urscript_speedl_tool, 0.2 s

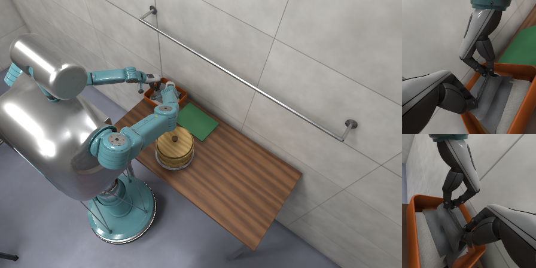R -106 1288 999, 0 99 15, 4 -15 99, 0, tips 15 42 125, 24 51 126, 2 48 126. L -182 1286 1041, 13 99 8, -82 15 -55, 0, tips 16 -38 125, 17 -51 126, 4 -47 126. Base. Camera 1372, 5 87 50, 100 -6 0

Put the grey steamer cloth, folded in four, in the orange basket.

speedl(in_tool([0.006, -0.008, 0.015, 0.03, -0.03, -0.02]), a=5) # right
rq_move(255) # right
set_thumb([0.000, 0.000, 0.000]) # right
set_index([0.000, 0.000, 0.000]) # right
set_middle([0.000, 0.000, 0.000]) # right
speedl(in_tool([0.002, 0.011, 0.022, -0.04, 0.02, 0.00]), a=5) # left
rq_move(255) # left
set_thumb([0.000, 0.000, 0.000]) # left
set_index([0.000, 0.000, 0.000]) # left
set_middle([0.000, 0.000, 0.000]) # left
set_base([0.000, 0.000, 0.00])
